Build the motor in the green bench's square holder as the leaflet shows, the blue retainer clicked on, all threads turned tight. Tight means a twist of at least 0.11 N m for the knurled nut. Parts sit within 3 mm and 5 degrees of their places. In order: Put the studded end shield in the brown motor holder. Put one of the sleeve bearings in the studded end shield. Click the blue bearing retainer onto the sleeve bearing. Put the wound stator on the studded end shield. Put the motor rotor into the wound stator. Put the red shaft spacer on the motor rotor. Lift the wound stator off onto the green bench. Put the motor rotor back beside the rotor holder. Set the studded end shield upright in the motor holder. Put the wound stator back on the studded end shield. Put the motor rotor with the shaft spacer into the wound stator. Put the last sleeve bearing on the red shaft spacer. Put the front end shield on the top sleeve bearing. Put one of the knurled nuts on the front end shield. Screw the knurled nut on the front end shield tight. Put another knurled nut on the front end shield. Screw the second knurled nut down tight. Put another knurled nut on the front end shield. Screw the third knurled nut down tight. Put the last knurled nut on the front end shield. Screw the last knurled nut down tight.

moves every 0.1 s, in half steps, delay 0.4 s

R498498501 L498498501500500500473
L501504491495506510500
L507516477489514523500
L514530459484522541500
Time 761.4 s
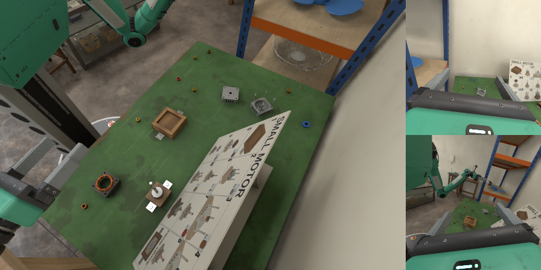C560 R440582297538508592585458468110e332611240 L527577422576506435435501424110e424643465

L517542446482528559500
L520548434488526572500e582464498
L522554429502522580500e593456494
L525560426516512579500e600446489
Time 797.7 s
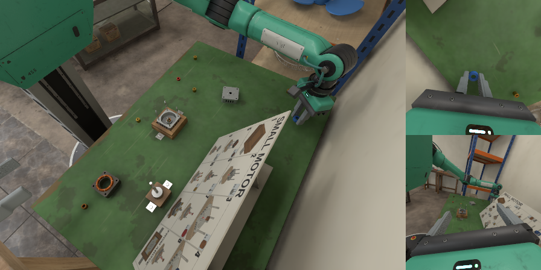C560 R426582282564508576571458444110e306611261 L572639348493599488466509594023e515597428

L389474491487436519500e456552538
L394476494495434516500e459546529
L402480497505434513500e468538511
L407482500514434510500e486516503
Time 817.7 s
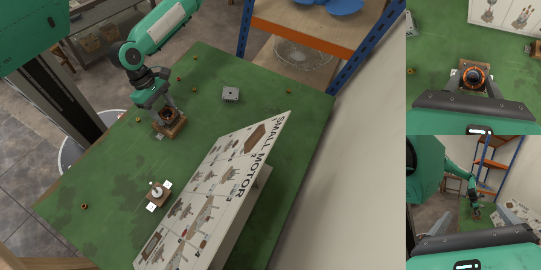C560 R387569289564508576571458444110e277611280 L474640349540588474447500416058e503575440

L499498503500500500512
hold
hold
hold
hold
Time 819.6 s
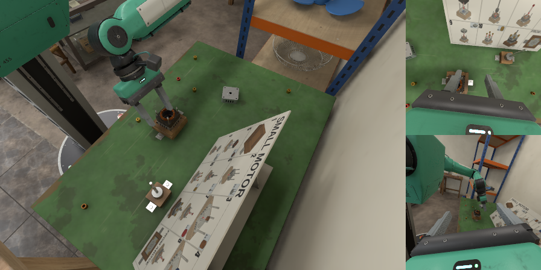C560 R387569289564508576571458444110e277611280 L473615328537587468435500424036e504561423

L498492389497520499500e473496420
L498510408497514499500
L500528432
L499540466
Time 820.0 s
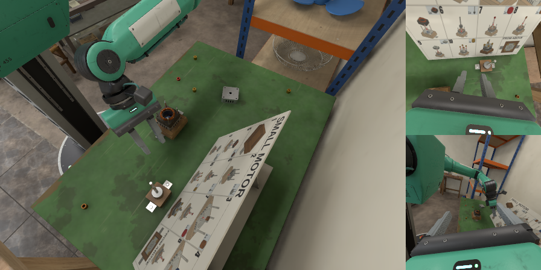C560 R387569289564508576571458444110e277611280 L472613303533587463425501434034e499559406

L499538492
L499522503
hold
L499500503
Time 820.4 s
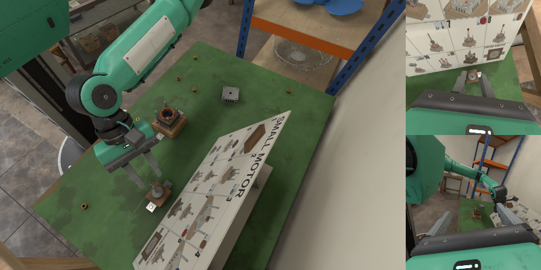C560 R387569289564508576571458444110e277611280 L472617288531586460421501439034e494562394

hold
hold
hold
hold
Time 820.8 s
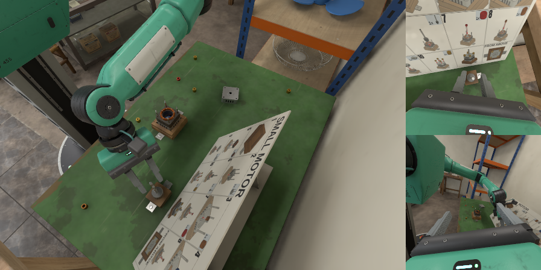C560 R387569289564508576571458444110e277611280 L471620288531586460421501439034e494564394

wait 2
L501516504
L499532504497498499500
L499536504
L499526503
L499514503
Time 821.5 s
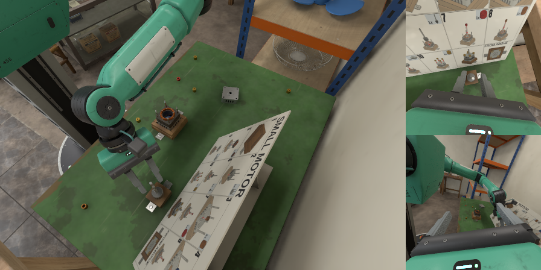C560 R387569289564508576571458444110e277611280 L472622288531586460421501439034e494565394

hold
hold
L499498503500500500466
hold
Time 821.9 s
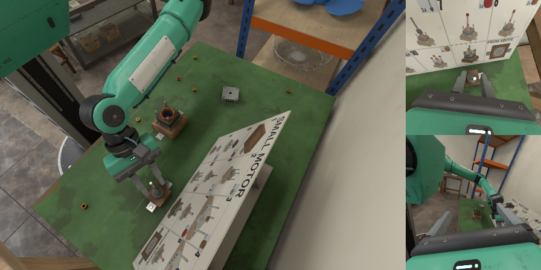C560 R387569289564508576571458444110e277611280 L472628288532585459421500438034e494569395

hold
hold
hold
hold
L501474504
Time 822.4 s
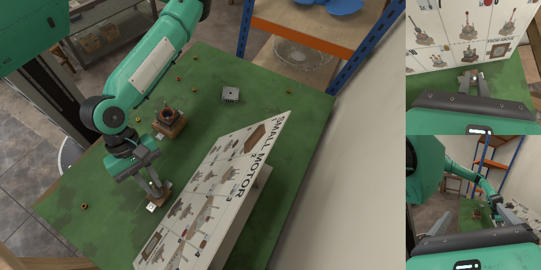C560 R387569289564508576571458444110e277611280 L472628288532585459421500438008e493569395

L501454508
L501442529e516462522
L500446557
L503446583
L503452602
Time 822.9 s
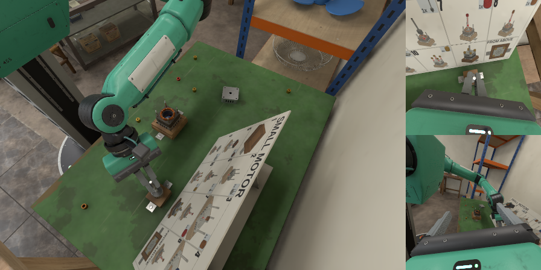C560 R387569289564508576571458444110e277611280 L472622289532586459421500438007e494567395

L502456611
L503458613
L503460613e519476599
Re501498497 L503460613500500500500e515474605
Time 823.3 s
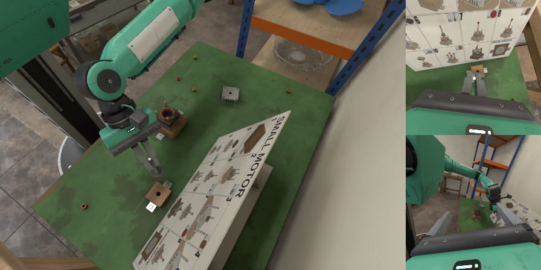C560 R387569289564508576571458444110e277611280 L472613304532585459421500438007e500560408

L503462615e510472611
L503472613
L502490599
L502516580
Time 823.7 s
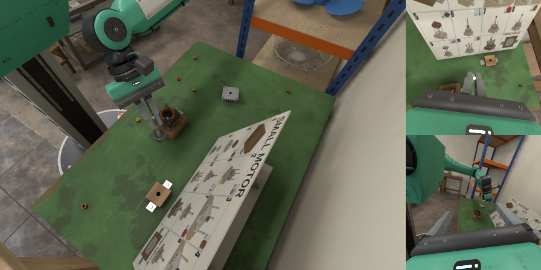C560 R387569289564508576571458444110e276610281 L473605327532585459421500438007e505555429

L501542546
L500556519
L498556505e498528501
L499542503
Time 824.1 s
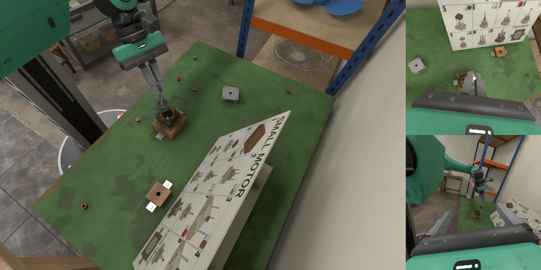C560 R387569289564508576571458444110e277611280 L474604348532585459421500438007e505554449

L497522503
hold
L499498503
hold
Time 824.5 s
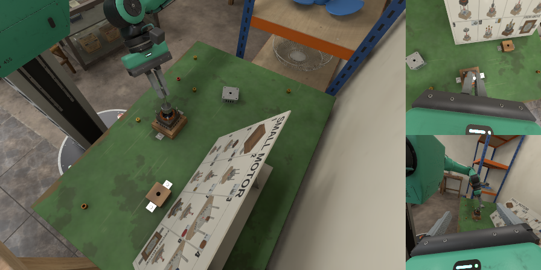C560 R387569289564508576571458444110e277611280 L474614349532585459421500438007e504560451

hold
hold
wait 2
L499500503
L496504501
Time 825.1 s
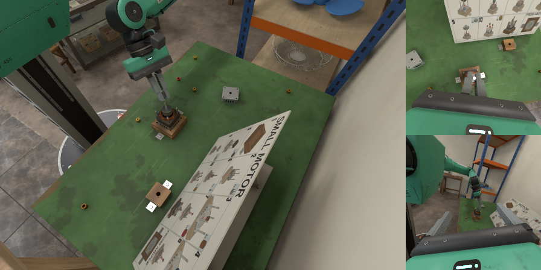C560 R387569289564508576571458444110e277611280 L474615349532585459421500438007e504561451

L496508501
L496508501
L499510503
L499510503
L499510503
L499508503
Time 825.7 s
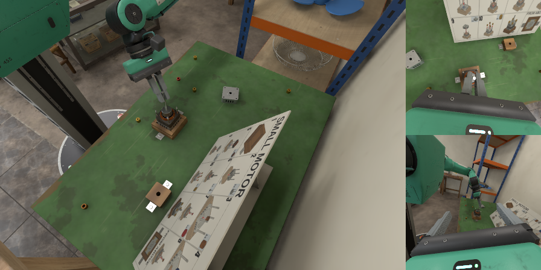C560 R387569289564508576571458444110e277611280 L474617349532585459421500438007e504562451

L499508503
L499510503
L499510503
L499510503
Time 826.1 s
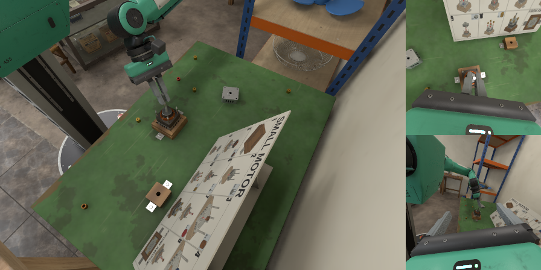C560 R387569289564508576571458444110e277611280 L474620349532585459421500438007e504564451

L499510503
L499510503
L499506503
hold
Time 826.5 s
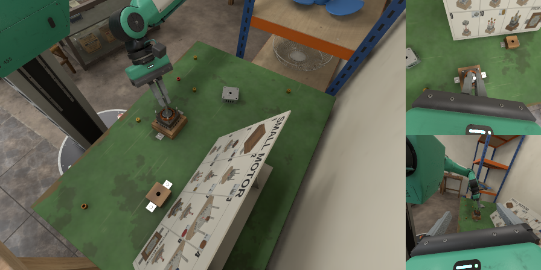C560 R387569289564508576571458444110e277611280 L474622349532585459421500438007e504565451

hold
hold
L498498501499500498517
hold
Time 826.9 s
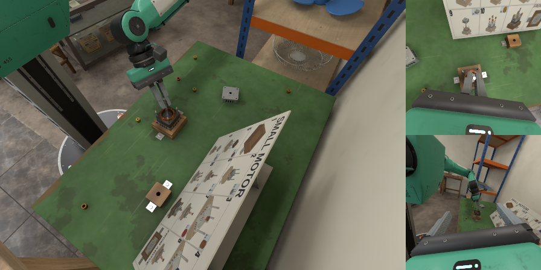C560 R387569289564508576571458444110e277611280 L474624349532585459421500438007e503566451

L499498503500500500500
hold
hold
hold
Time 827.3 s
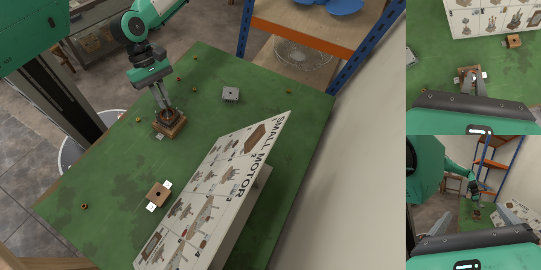C560 R387569289564508576571458444110e277611280 L474624348533585459421501438024e503566451

L501476502e501482497
L501450502e504464499
L498428501
L498428507500504500500
L500458536502516499500
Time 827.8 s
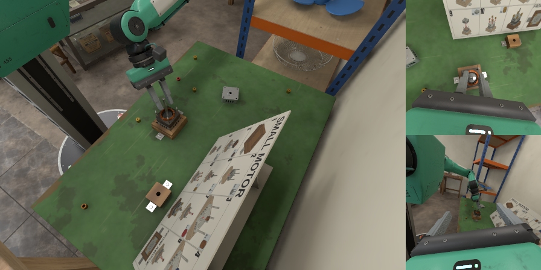C560 R387569289564508576571458444110e277611280 L474623349532585459421500438024e504565451

L502496569504526501510
L505526589504534501500
L504540594503538503500e454498632
L502546592503538503500
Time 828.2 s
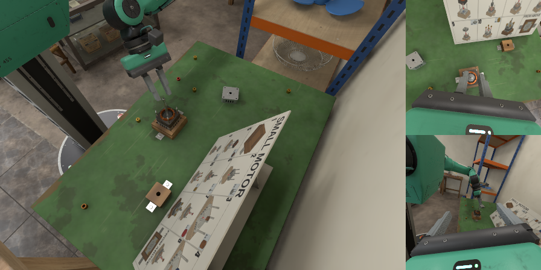C560 R387569289564508576571458444110e277611280 L474610349532585458420501440024e504557455

L501546590504538501500
L501548589504538501500
L503550590504538501500
L502552588504538501500
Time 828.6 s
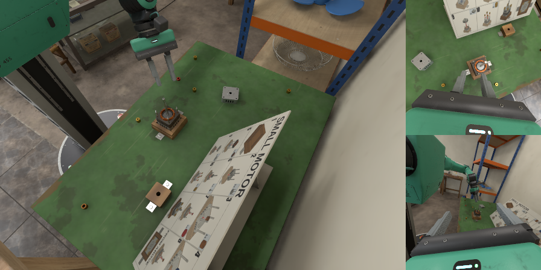C560 R387569289564508576571458444110e277611280 L475616367520587455408501462034e495557482

L502554586504536501500
L502556575503526501500
L504556560503514501500
L502550537
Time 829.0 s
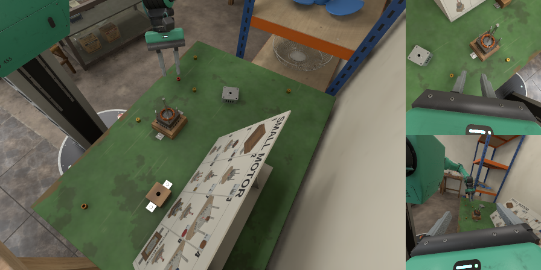C560 R387569289564508576571458444110e277611280 L476626385507589454401502488034e481558503

L499538517
L498520505
hold
hold
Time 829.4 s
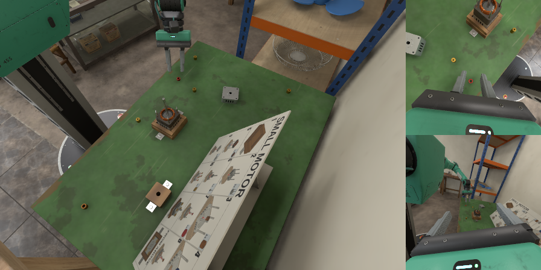C560 R387569289564508576571458444110e277611280 L477639400499589455400501504034e473558512

hold
hold
hold
hold
hold
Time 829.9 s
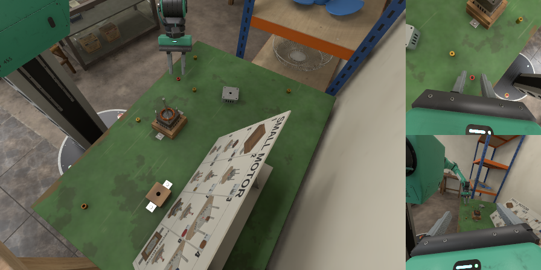C560 R387569289564508576571458444110e277611280 L477642401499590456400501504034e473559512

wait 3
L500520500
L500540500e516508484
L498544501e518506483
L498530501498500501500
L499516503
hold
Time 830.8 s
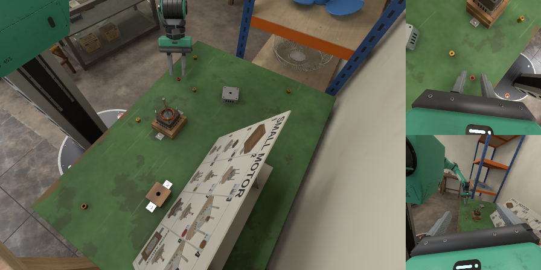C560 R387569289564508576571458444110e277611280 L477646400499590456400501504034e475559510

hold
L498500501500500500466
hold
hold
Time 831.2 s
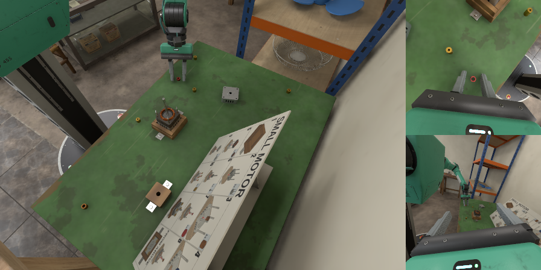C560 R387569289564508576571458444110e277611280 L477650400499589455400501504034e476560509

hold
hold
hold
L498480494500496500500
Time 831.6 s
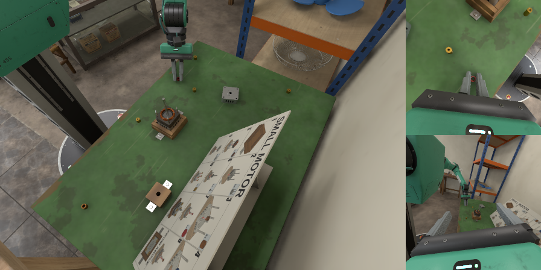C560 R387569289564508576571458444110e277611280 L477650401499589455400501504012e476560509

L499456485500490500500
L500438462500482500500
L496432440500474500500
L496430421502468499500
L496430415500464500500
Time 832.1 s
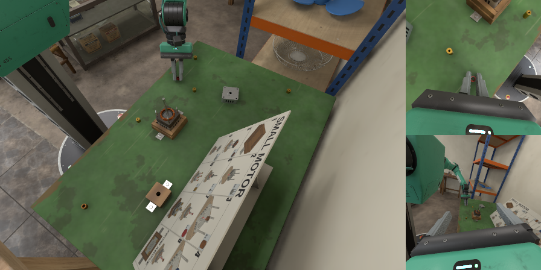C560 R387569289564508576571458444110e277611280 L477645398501589455400501499012e476559509

L496430413500464500500e570496402
L496430413500464500500
L494430413500464500500
L493432411500464500500
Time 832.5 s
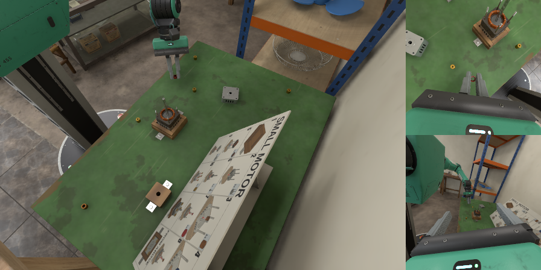C560 R387569289564508576571458444110e277611280 L477632384510590457402501479012e485561498

L495434411499464498500
L496438413499466498500e541478372
L495458424500476500500e528480389
Re501502497 L496482438500486500500e515492415
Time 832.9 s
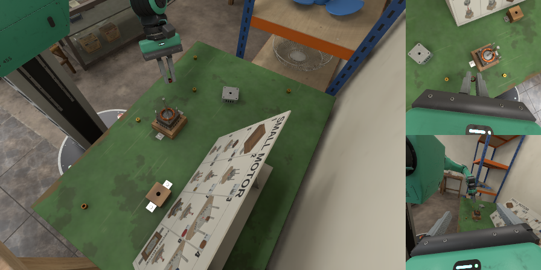C560 R387569289564508576571458444110e277611280 L475618366520590461411500455012e499559474

L495512466e507508453
L499522490
L499524504
hold
